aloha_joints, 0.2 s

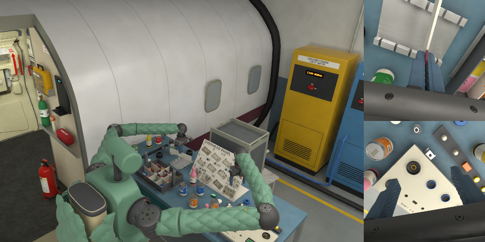R joints 113 55 -105 109 103 -89 -8, 737 -290 240, 0 1 -100, 87 -49 0, 76. L joints 90 51 -89 93 90 -91 -38, 848 328 122, 0 0 -100, -99 -16 0, 2. Torso joints 660. Base. Camera -604 -1103 1447, 63 62 -46, 71 -70 3
[1.572, 0.883, -1.555, 1.622, 1.562, -1.582, -0.668, 0.02, 1.965, 0.954, -1.832, 1.896, 1.798, -1.551, -0.146, 0.69, 0.660, 0.000, 0.000, 0.000]

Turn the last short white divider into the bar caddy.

[1.576, 0.927, -1.543, 1.689, 1.568, -1.597, -0.484, 0.00, 1.966, 0.954, -1.831, 1.895, 1.799, -1.552, -0.146, 0.69, 0.659, 0.000, 0.000, 0.000]
